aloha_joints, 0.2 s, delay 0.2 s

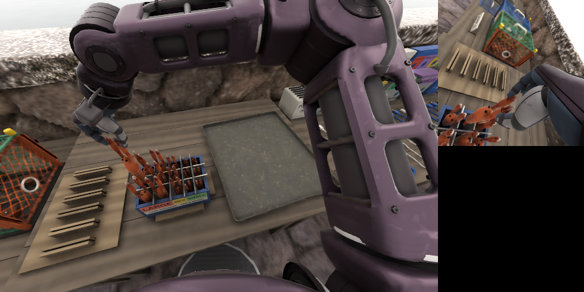R joints 121 1 -91 98 110 -50 18, 340 218 288, 0 -1 -100, 15 99 -1, 17, tips 13 18 104, 12 59 105, 6 37 54, -9 35 48, -18 35 44. Torso joints 637. Base. Head -1 50. Camera 128 -2 522, 64 -2 -77, -3 -100 0
[2.109, 0.026, -1.597, 1.717, 1.913, -0.870, 0.317, 0.21, 0.013, 0.018, 0.104, 0.012, 0.059, 0.105, 0.006, 0.037, 0.054, -0.009, 0.035, 0.048, -0.018, 0.035, 0.044, 0.637, 0.000, 0.000, 0.000, -0.026, 0.872]

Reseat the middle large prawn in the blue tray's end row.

[2.092, 0.026, -1.621, 1.743, 1.876, -0.841, 0.342, 0.03, 0.013, 0.025, 0.103, 0.013, 0.053, 0.104, 0.006, 0.037, 0.055, -0.009, 0.035, 0.048, -0.018, 0.035, 0.044, 0.637, 0.000, 0.000, 0.000, -0.026, 0.872]
